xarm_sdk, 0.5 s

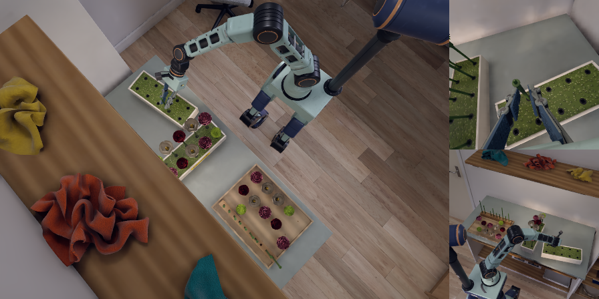R 513 -410 169, 60 -5 -80, -8 -100 0, 22. Base. Camera 647 80 1260, -13 -12 -98, -66 75 0
arm.set_servo_cartesian([512.8, -410.1, 169.2, 179.8, -37.1, -4.3])
arm.set_gripper_position(134)
base.move(0.0, 0.0, 0.0)

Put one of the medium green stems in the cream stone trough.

arm.set_servo_cartesian([487.5, -404.7, 194.2, 179.9, -37.0, -3.7])
